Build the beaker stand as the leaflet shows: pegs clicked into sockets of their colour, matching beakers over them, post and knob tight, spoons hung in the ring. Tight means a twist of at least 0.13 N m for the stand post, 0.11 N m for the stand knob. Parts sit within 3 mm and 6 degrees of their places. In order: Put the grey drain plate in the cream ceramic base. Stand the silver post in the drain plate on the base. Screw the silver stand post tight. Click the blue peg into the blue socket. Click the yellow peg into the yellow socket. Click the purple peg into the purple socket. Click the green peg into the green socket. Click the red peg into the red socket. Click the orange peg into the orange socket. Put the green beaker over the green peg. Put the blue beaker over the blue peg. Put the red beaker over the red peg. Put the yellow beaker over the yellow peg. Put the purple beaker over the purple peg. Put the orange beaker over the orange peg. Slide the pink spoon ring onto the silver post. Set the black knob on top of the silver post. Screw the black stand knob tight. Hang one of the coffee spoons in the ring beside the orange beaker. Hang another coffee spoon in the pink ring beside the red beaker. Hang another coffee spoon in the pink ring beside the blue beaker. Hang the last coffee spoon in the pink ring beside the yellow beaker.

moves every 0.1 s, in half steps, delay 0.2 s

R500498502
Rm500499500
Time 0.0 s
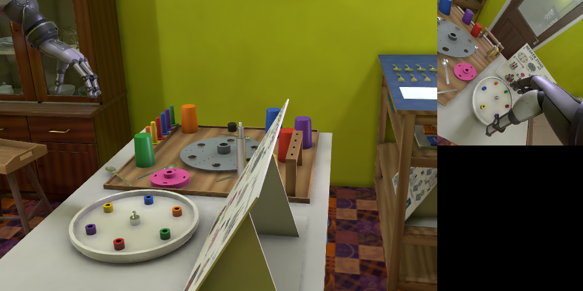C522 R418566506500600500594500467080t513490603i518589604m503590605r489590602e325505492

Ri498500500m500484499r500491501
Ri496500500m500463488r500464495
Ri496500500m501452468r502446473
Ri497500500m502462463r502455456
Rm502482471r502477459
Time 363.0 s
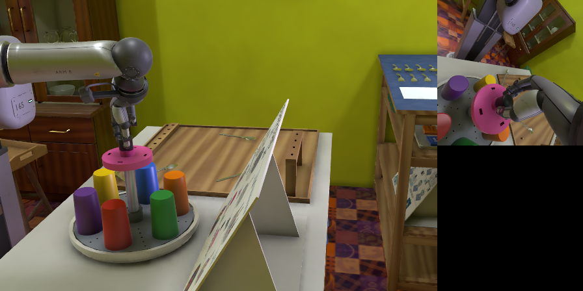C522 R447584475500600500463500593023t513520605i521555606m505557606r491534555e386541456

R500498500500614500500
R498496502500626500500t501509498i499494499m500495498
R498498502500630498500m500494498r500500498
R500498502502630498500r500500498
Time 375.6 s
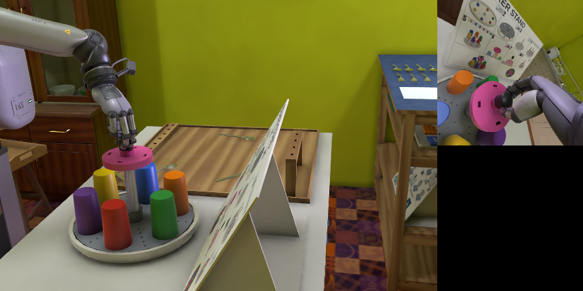C522 R447585475499600500553500415017t507524604i520554605m506552605r491534550e371518461

R501494506500534500500t513518495
R498498504500500500500
R500498502500490500500t514518495i498490497r500501499
hold
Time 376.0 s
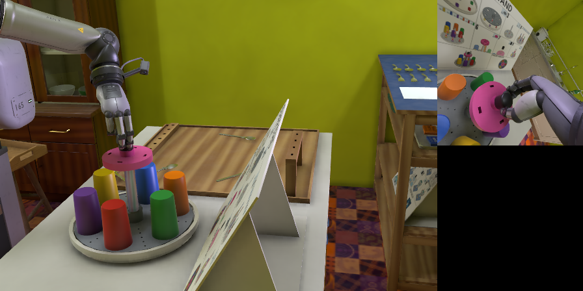C522 R447585475499600500531500405016t506524604i520554605m505552605r491535548e376517465

R500498504t514518494
hold
hold
R500498502500500500500
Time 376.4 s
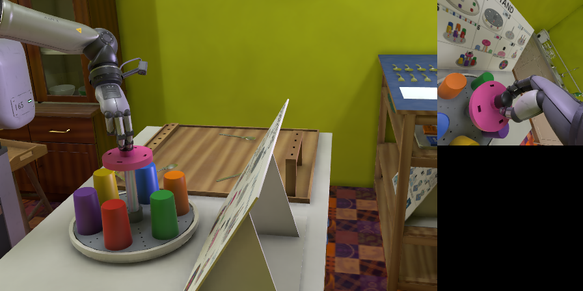C522 R447585475499600500535500406016t508524604i520555605m505551605r491536547e375517464

hold
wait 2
Rt512516495m500493497
R504498504t505507499i499495499m500498499
R504498504500502500500t499500500i499500500m500501500
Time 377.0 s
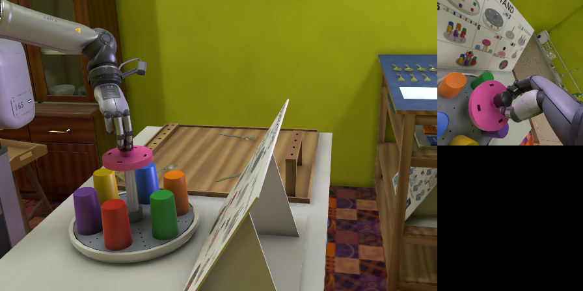C522 R447585475499600500536500407015t510524604i520555606m505550604r491536547e375517464

R505496506t500498500i500502500m500503501
Rt500497500i500503500m500504501
Rt501496500i500504500m500505500
Rt502492500i500507500m500511500r500499503
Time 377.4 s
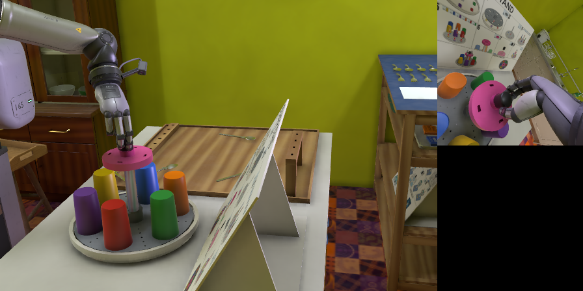C522 R447585475498600500535500406019t508522604i520557606m504552605r491536547e375517464

Rt503493500i500505499m501512499r500499504
Rt503496500m501508500r500499504
Rm501503500r500499505
Rm500499500r500499504
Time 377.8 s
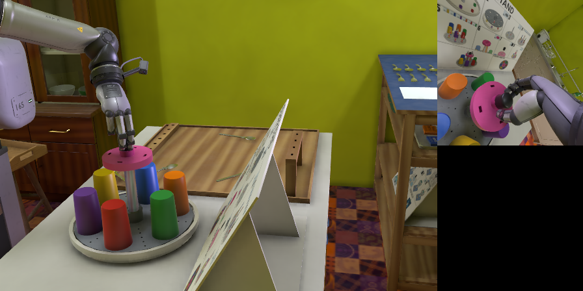C522 R447585475499600500535500406035t510515604i520563605m505563605r491535550e375516464

Rt501500500r500499504
Ri499500500m500499500r500500502
hold
hold
R500488502t500497500i500503500m500503500
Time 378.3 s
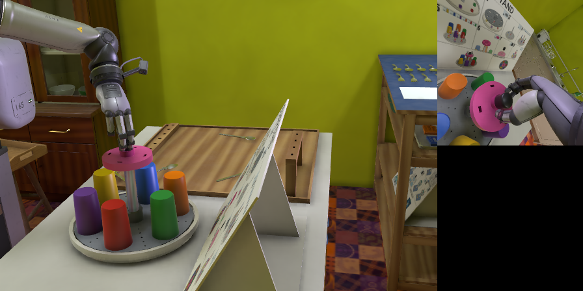C522 R447585475499600500535500406036t512515604i520564605m505563605r492534555e375516464

R500474502
R500456502
R498446504
R500448502
R498456502
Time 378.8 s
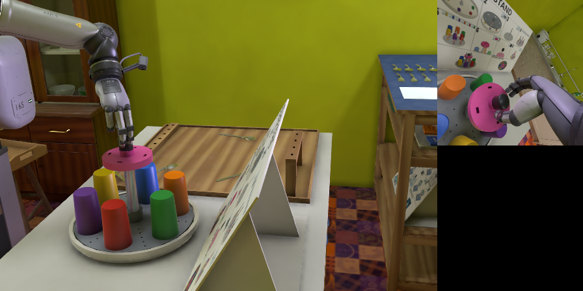C522 R447581475499600500535500406041t512513604i520566605m505566605r492534555e374515465

R500472502
hold
hold
hold
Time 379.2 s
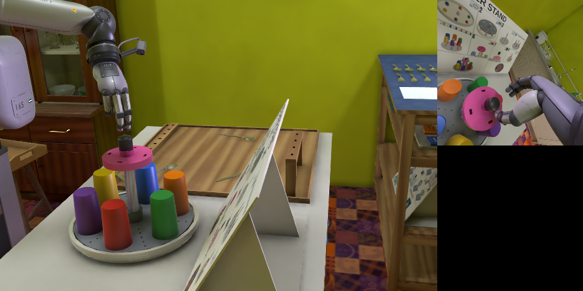C522 R447574475499600500535500406041t512512604i520567605m505566605r492534555e372513466

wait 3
Rt500498501i499503501m500496499
Rt500491501i497511501m499485491
Rt501483500i495518500m499475476
Rt500480498i494518498m500475464
Ri495512498m501486469
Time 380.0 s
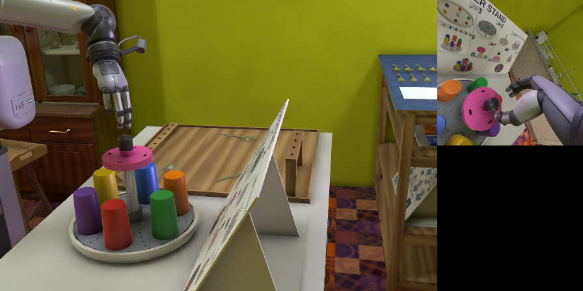C522 R447573475499600500535500406043t512510605i519570606m505562603r492534555e372513466

Rm501494480
hold
Rt501499500m500499496
hold
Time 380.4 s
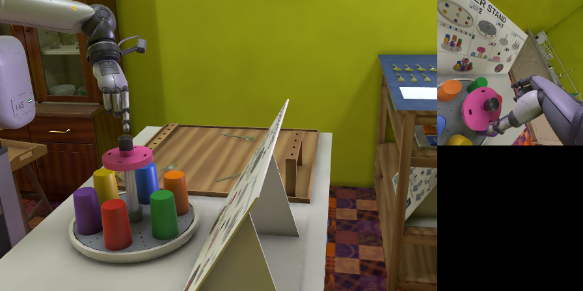C522 R447573475499600500535500406059t512491603i513589604m505538566r492534555e372513466

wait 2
R499500506500496500500t500507501i500495501
R499504512500488500500t500512498i500489498e497508492
R500510522500478498500t500515492i500489495e495510488
R501516528500466498500t500514487i500487486e494512485
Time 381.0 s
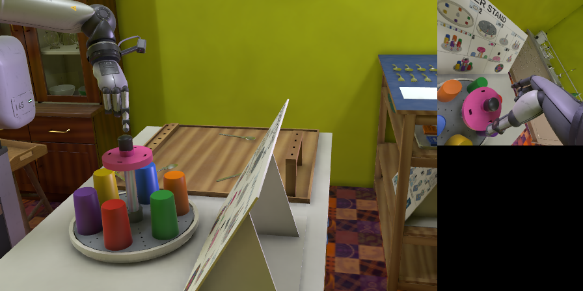C522 R447573475499600500535500406059t513491603i512588604m505537562r492534555e372513466

R502522534498458500500t500510488i501490488e492510485
R502524538498454500500t500511493i501490492e492512485
R502524540500452500500t500510497i501490498
R502524540500452498500t501512499i501488500
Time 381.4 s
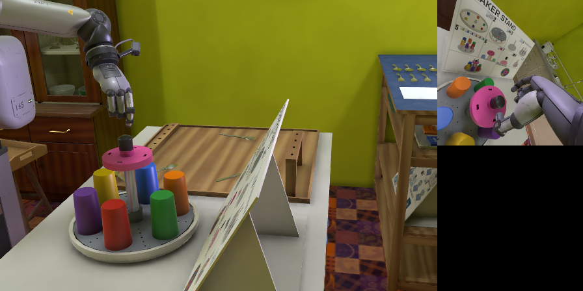C522 R448576479499600499550500414032t513509593i513570594m505537562r492534555e371515464

R502524540500452498500t500502499i500498499
R502524540500450498500t500498500i500498500
R502524540500450500500t501503500i501497500
R502524540500450500500t500499500i501494499m500500499r500500499
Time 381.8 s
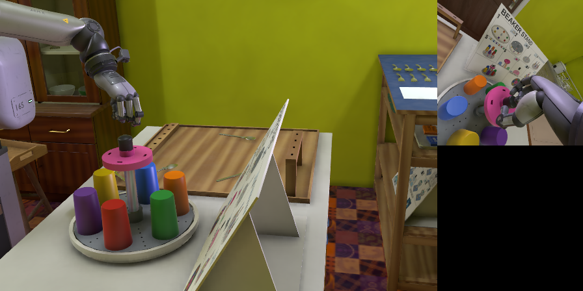C522 R448580485500600499572499431015t514520590i514559592m505537562r492534555e370517461

R502524540500452500500i500497500m500500501r501500500
R502524540500452498500t500503500m500500501r500500501e500522482
R502526540500452498500t500504499i500497499m500500499r500500499e502524482
R502524540500452498500t500502500i500499500m500500499r499500500e502524484
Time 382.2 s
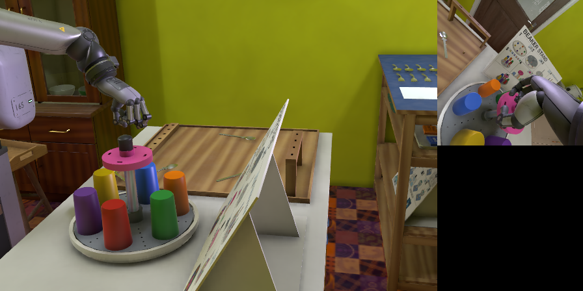C522 R449585492501600498589499455015t514519590i515556591m505537562r492534555e369519459

R502526538500452498500t500501499i500497499
R500524540500450498500t501505499i501495499m500500499r500500499
R502524540500450500500t500501500i500499500m500500501r501500500
R502524540500450500500i500502501
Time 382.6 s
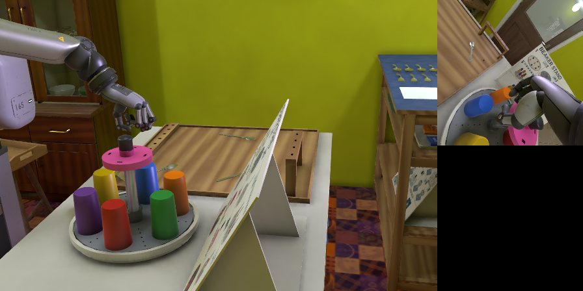C522 R449589498502600498598498481011t514521590i515555591m505536562r491534555e370523457

R502524540502452500500t500499501r500500501
R502524538502452498500
R502524538502452498500
R502526538500452498500
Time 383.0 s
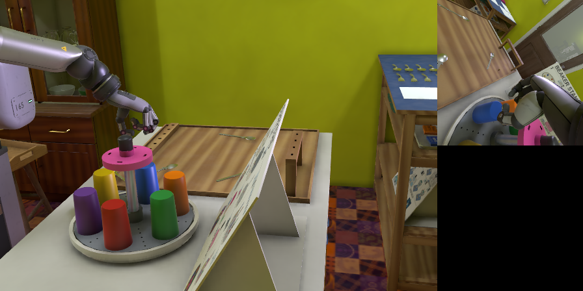C522 R450593504503600499599498510010t514523590i515555591m505536562r492534555e371525456

R502526540500452500500
R502524540500452500500
R502524540502450500500
R502524538502450498500e528534495
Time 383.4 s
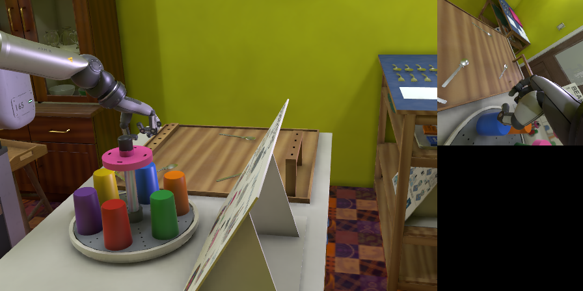C522 R450598511503600500593497537010t514523590i515555592m505536562r492534555e375528456

R502526538502450498500e530542495
R502524540500452498500e532546497
R502524540500450500500e534548500
R502524540500450500500
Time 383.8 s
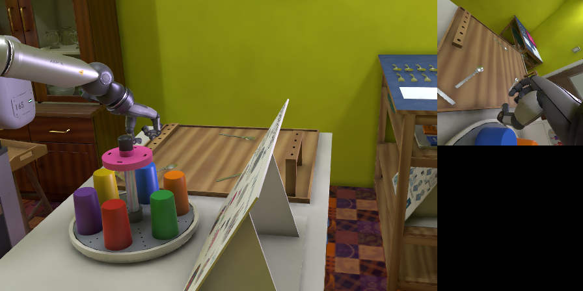C522 R451602517503600502578496562010t514523590i515555592m505536562r492534555e379532455

R502524540502450500500
R502526540502450498500
R502526538502450498500
R502524540502450498500
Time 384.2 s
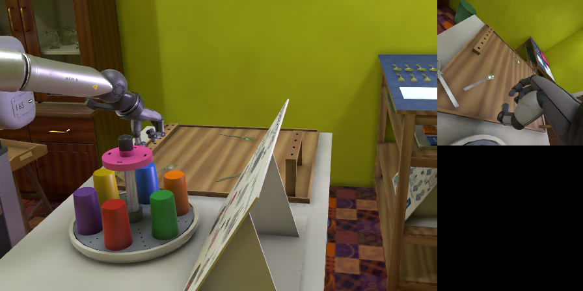C522 R451606523503600503558496582010t514523590i515555592m505536562r492534555e385540456

R502524540502452500500
R502524540500452500500
R502526540500452500500
R502524540500450500500
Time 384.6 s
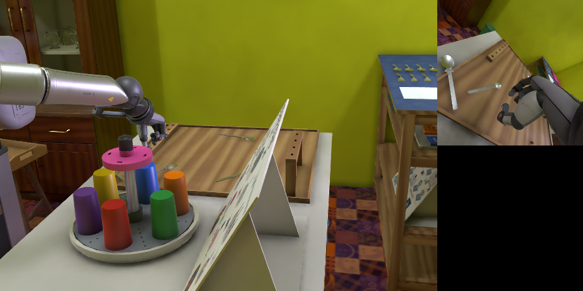C522 R452611530502600505532495594010t514523590i515555592m505536562r492534555e392548458

R502524540502450500500
R502524538502450500500
R502526538502452500500
R502526540500452500500e540538550
